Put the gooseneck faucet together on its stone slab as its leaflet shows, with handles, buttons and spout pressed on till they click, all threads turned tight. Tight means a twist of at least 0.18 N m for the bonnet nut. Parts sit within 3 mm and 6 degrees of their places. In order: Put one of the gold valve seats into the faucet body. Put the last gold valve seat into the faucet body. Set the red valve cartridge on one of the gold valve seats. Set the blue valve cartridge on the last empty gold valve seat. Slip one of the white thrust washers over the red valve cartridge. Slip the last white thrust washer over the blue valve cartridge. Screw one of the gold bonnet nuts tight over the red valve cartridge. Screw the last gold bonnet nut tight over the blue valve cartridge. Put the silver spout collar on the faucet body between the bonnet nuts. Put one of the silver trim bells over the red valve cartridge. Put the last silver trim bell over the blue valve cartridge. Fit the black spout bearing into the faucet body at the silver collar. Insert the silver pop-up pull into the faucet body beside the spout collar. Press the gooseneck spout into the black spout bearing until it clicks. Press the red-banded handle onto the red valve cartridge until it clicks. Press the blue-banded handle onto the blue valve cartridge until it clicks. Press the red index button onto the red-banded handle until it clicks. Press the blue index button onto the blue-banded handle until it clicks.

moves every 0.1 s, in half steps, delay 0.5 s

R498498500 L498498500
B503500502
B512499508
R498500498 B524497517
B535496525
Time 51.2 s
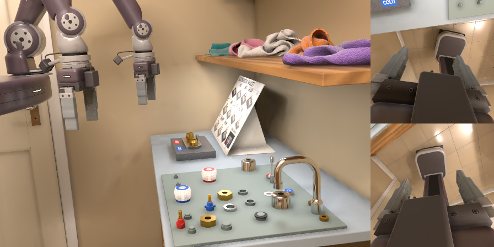C512 R439544466499600500481500402094e405426458 L469545557501600500481500402094e430431549

L509502494 B544495531
B551495536
B556495540
B558495541
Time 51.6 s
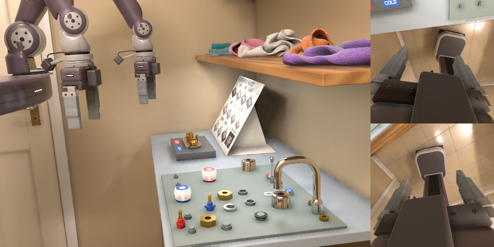C512 R441543466500600500482500402094e407426458 L470544559501600500482500402094e431431550

R498498501 B558495541
B554495539
B549496536
B542496530
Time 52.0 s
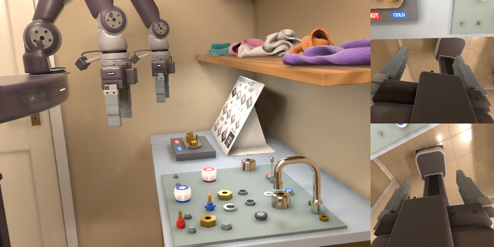C512 R464544469499600500492500400094e428426457 L484545563501600500492500400094e444431551

B533496523
B522497515
B509499507
hold
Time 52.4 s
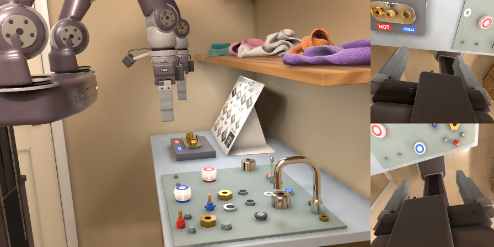C512 R494544477499600500506500400094e463426461 L501545573500600500506500400094e464431556

hold
hold
hold
hold
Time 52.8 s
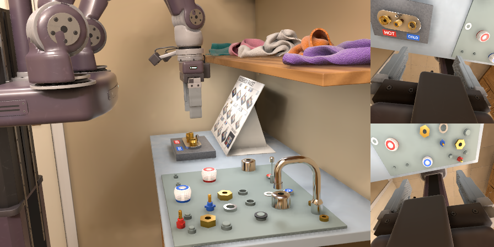C512 R505544481499600500511500401094e474426463 L507545578500600500511500401094e470430558

hold
hold
hold
hold
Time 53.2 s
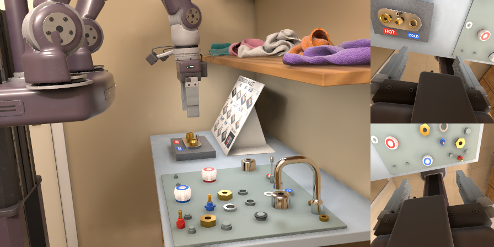C512 R503544481499600500511500401094e474426463 L506545578501600500511500401094e471431558

R494490471505494503500 L494494471501502498500
R492480438511486505500 L491492440504504497500
R490474415516482503500 L486488418504506495500
R486470404520484501500 L484486405504510495500
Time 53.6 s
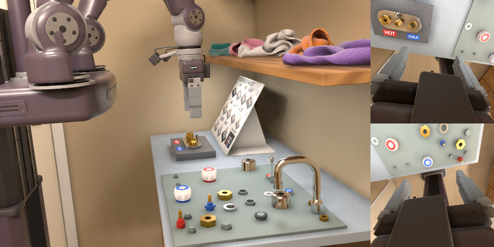C512 R504544481499600500511500401094e474426463 L506545578500600500511500401094e471431558

R485466402521486497500 L484484401503512495500
R486466404520488492500 L484486404501512494500
R490468406517492488500 L484488405501514494500
R491468404517496484500 L484488405501518494500
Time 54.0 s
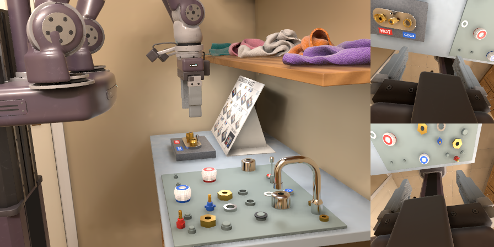C512 R503540471497600507519508402094e472422454 L505544567503600502508502400094e469428551

R492468403514496480500 L484488404499518493500
R492468403510496476500 L485488402497518492500
R492466401505496471500e465494472 L485488402497520492500
R494466402502496468500e471494473 L484488404496520494500
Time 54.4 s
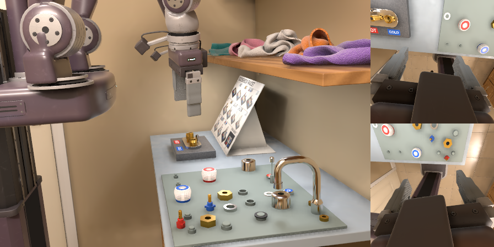C512 R501534452500598522528521406094e465419442 L502541548507600504500504400094e465424542

R496468403496494467500e480494473 L485488402496520494500
R495470404492490467500e484498472 L485488402495518493500
R495476409489488468500e488502470 L486490400494518495500
R495482418487488472500 L484492399494516495500
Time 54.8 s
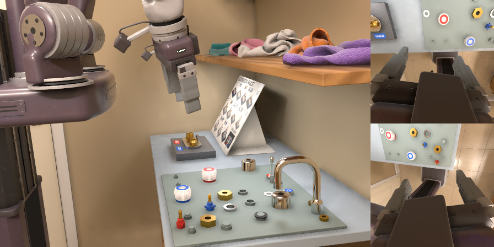C512 R499527431515593533534526410094e455417433 L499539527513599504487506401094e459421531

R497494438488490479500 L484494404492514494500
R498504459490492484500 L486498409491512496500
R500506482 L489508430493508497500
R499502497496500498500 L493514454495504497500
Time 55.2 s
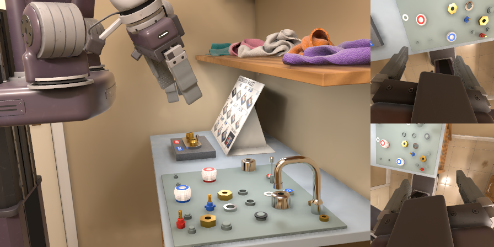C512 R499520410536587533545515412094e450416426 L496536505519598500474505404094e454420522

L495512478496502500500
hold
hold
R499498502
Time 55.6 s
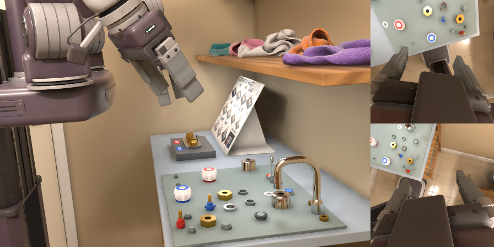C512 R498520397547583530553501415094e449419419 L493536483523597494464502407094e451423513

hold
hold
R498498504 L498498504
R499496506
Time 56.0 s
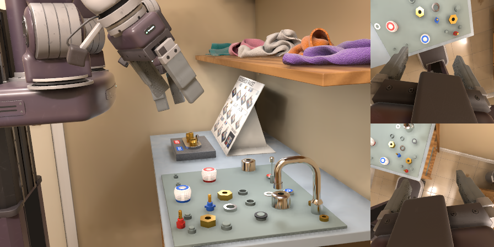C512 R498520398548583529552500415094e449418420 L493537480523597492463501407094e452424511

L500498504
hold
hold
hold
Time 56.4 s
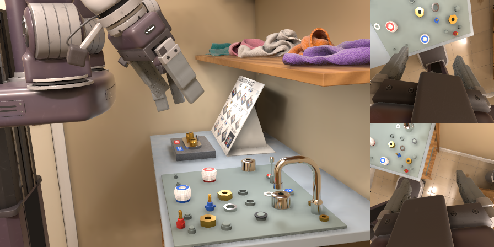C512 R498520397547583529552500415094e449418420 L493537480523597492463500407094e452424511

R499502502 L499502502
R499510502e502512496 L498510504e500510500
R499520502e501524498 L498522504e499524502
R498532504e501534498 L499532502e500534500
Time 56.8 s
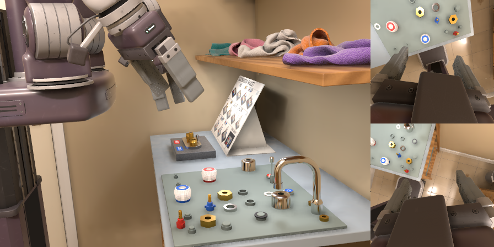C512 R498520398547583529552500415094e449418420 L493537480523597492463500407094e452424511

R498542504e503540495 L499542502e504540495
R499544502e503542495 L499544502e504540495
R499538502e501540498 L499540502e500540500
R499536502e500538500 L499538502e499540502
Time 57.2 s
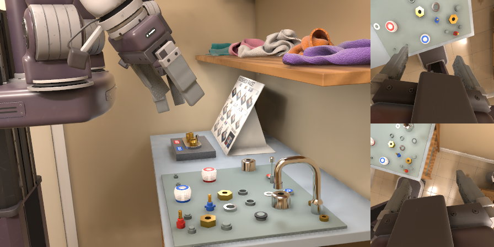C512 R498522398547583529552500415094e449419419 L493539480523597492463500407094e452425511

R498536504e500540500 L498536504e500538500
R498534504e500538500 L499534502e500536500
R499536502e501538498 L499538502e501538498
R499536502e501538498 L499536502e500538500
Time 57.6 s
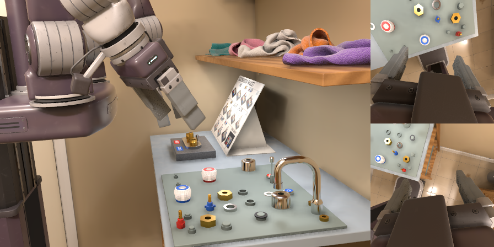C512 R498532398547583529552500415094e450430418 L493550480523597492463500407094e453435511

R499534502e500538500 L499534502e497536501
R499534502e500538500 L499536502e500536500
R498534504e500538500 L499536502e500536500
R499534502e500538500 L499534502e500536500
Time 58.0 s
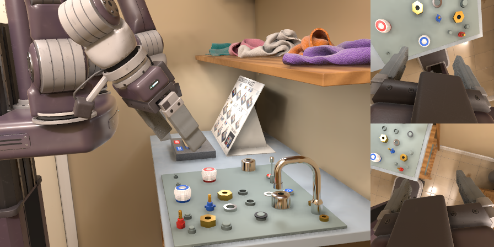C512 R498541398548583529552500415094e450438418 L493558480523597492463500407094e453444510

R499534502e500538500 L499534502e499536502
R499536502e500538500 L499536502e499538502
R499536502e500540500 L499536502e500538500
R499536502e500538500 L499536502e500538500
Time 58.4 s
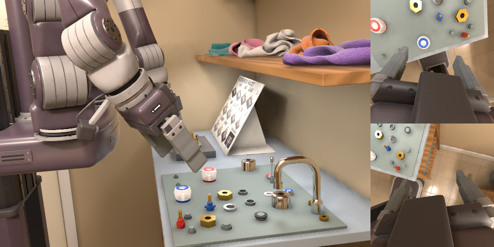C512 R498548398547583529552500415094e450444418 L493565480523597492463500407094e453450510

R498530504e499536502 L498532504e497536501
R498522504e495532506 L499522502e493528505
Re497520507 L499510502
R499500502
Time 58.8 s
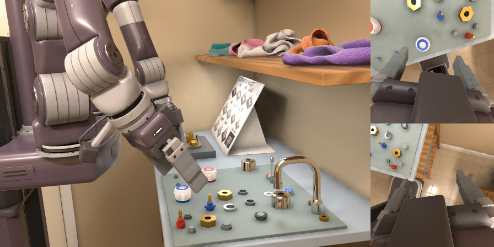C512 R498557398547583529552500415094e450455419 L493574480523597492463500407094e453460511

hold
hold
hold
L518504495495502493460
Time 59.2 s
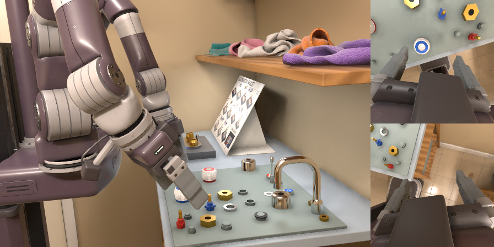C512 R498562398547583529552500415094e449460419 L493579480523597491463500407094e452465511

L538506490488506483460
L552506485485508477460
L560508482482510473466
L571508481481510471500
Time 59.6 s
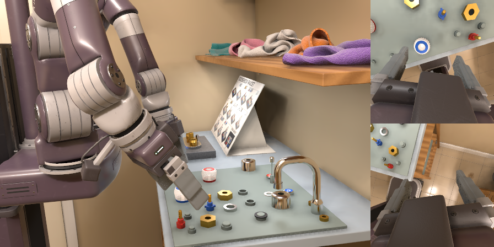C512 R498562398547583529552500415094e449461420 L493579480523597492463500407094e452466511

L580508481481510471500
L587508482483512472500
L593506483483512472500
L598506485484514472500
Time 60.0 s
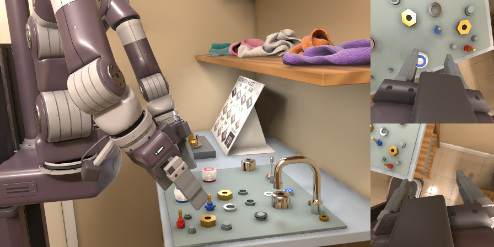C512 R498562398547583529552500415094e449461420 L502581477534592482459497409039e452470513

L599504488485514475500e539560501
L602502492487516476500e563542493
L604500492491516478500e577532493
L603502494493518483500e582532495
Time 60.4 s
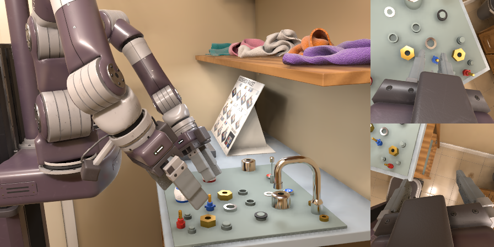C512 R498562398547583529552500415094e449461420 L519583473549580467450495413030e451485518

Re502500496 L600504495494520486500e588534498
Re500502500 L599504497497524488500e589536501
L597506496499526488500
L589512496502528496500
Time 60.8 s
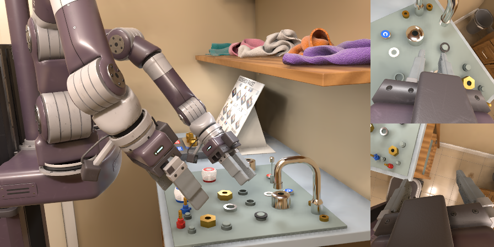C512 R498562398548583529552500415094e449461420 L541585470557567454440496420030e460497518

L575516496505528503500
L553520501505522504500
L530520501503516504500
L514512503502508501500
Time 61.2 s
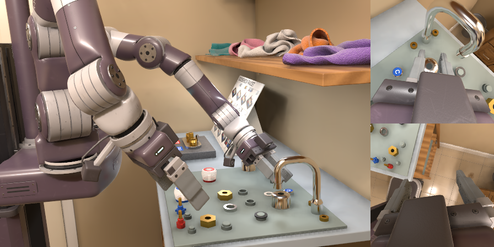C512 R498562398548583529552500415094e449461420 L563586468554561442427500432030e480504517

hold
hold
hold
hold
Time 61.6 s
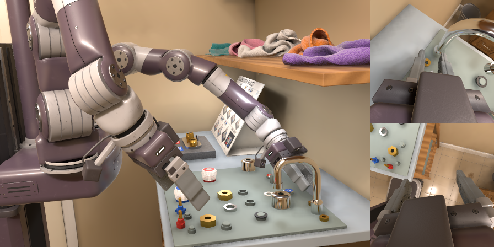C512 R498562398547583529552500415094e449461420 L578591467540564435415500448030e498516518

hold
L497518501
L500538500501500498500
L500536500
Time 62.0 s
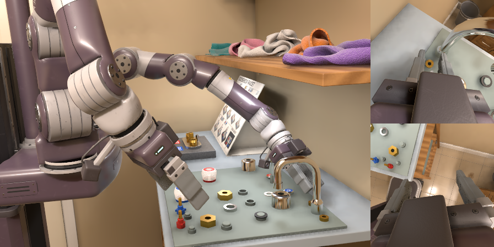C512 R498562398547583529552500415094e449461420 L579592467540564435414501448030e499517518

L499524502
L497512501
hold
hold
L498498504500500500479
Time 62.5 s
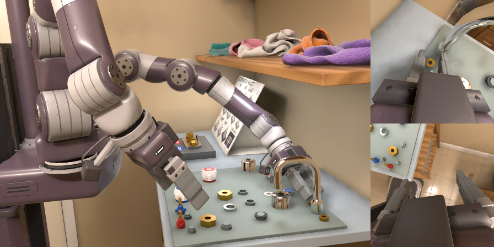C512 R498562398547583529552500415094e449461420 L579597467540564435414501448030e500521518

hold
hold
L497498501
hold
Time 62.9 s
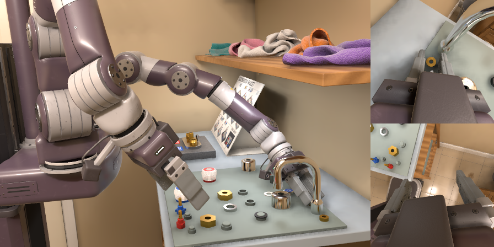C512 R498562398547583529552500415094e449461420 L579600467540564435414502448030e500524518

hold
hold
hold
L496496500
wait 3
L499470502
L495446506500498500500
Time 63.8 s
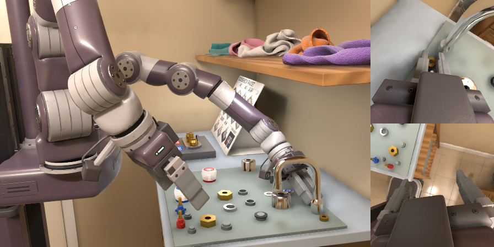C512 R498562398547583529552500415094e449461420 L579600467540564435414502448019e500524518

L471446537500492500500
L447462568500486500500
L435472584501484503500
L434484586501484503500
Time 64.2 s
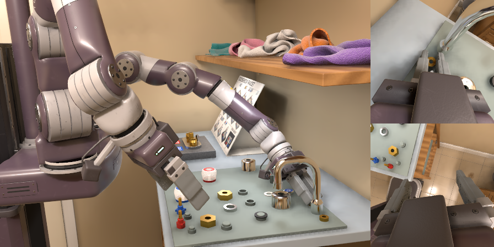C512 R498562398547583529552500415094e449461420 L579599467540564435414501448019e500524518

Re499500502 L435490584501482503500e442458537
L435492584501480503500
L434492586502478501500
L434492586502478501500
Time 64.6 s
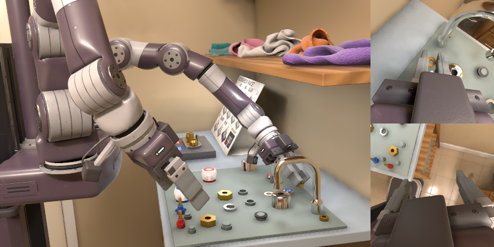C512 R498562398547583529552500415094e449461420 L572589476546564438419502442019e494510521

L436492587502478501500
L436492587502476501500
L436492587499474502500
L436492587499472502500e445474522
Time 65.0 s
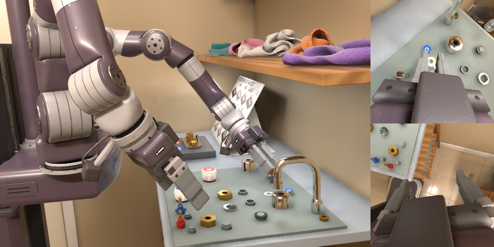C512 R498562398547583529552500415094e449461420 L558587495554565446428501430019e482499530

Re501498498 L438492588502470501500e458466522
L441492589502468501500
L446492594500466500500
L449492595500466500500
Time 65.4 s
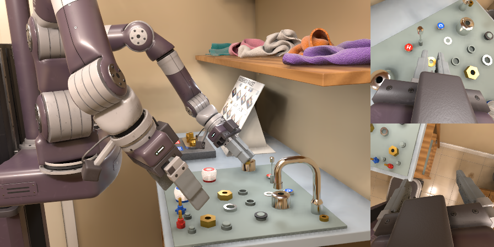C512 R498562398547583529552500415094e449461420 L544585513562565456442501419019e468492536

L455490598502464501500
L458490600501462503500
L464490602501462503500
L470490603502464501500
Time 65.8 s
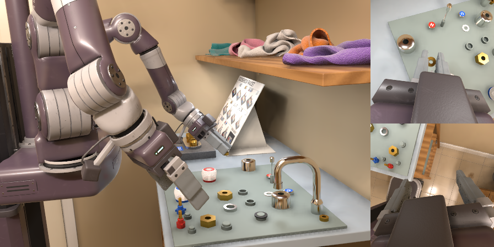C512 R498562398547583529552500415094e449461420 L531583532570565471462501408019e458486541

L473490607500464500500
L474490609501462498500
L473490611503462499500
L475488612502464501500
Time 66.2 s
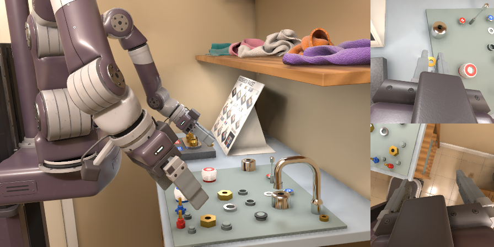C512 R498562398547583529552500415094e449461420 L521581554575565491487501401019e450482546

L475488612500466500500
L474490609500468500500
L473492611502468501500
L472494609503470499500
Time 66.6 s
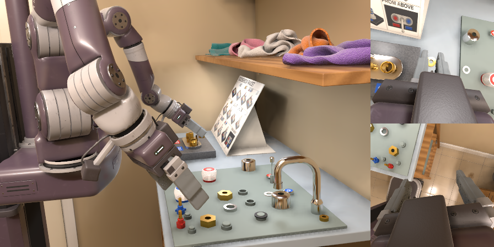C512 R498562398547583529552500415094e449461420 L515579576575565511514500401019e447480551

L471508606503472499500
L475520597502474501500
L484534566502482501500
L491538533500490500500
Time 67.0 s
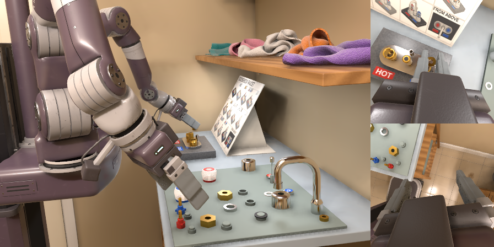C512 R498562398548583529552500415094e449461420 L509576603570565530539500408019e446479559

L495524511
hold
L498500499
hold
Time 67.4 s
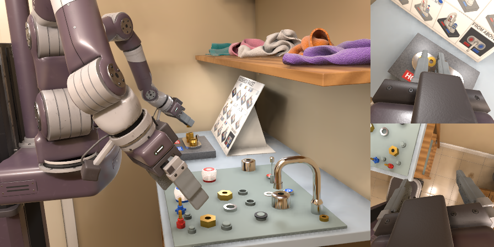C512 R498562398548583529552500415094e449461420 L504581622564564542554501416019e447485567

hold
hold
hold
L503500499
